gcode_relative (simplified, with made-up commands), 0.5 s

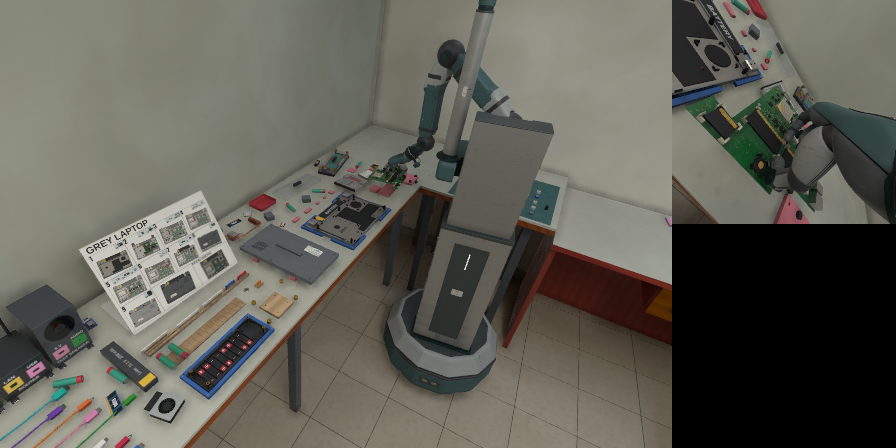R 173 400 899, 20 0 -98, 3 100 0, 17, tips 17 24 107, 18 67 108, 6 45 63. Base. Camera -1413 125 1737, 77 27 -58, 37 -93 5

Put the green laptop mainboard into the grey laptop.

G91 G1 X-0.2 Y-0.3 Z2.2 A0.0 B0.0 C0.0 S1.5
M100 (thumb) 0.2 5.1 -1.1
M100 (index) 0.8 -4.0 -2.0
M100 (base) -0.3 0.0 0.0
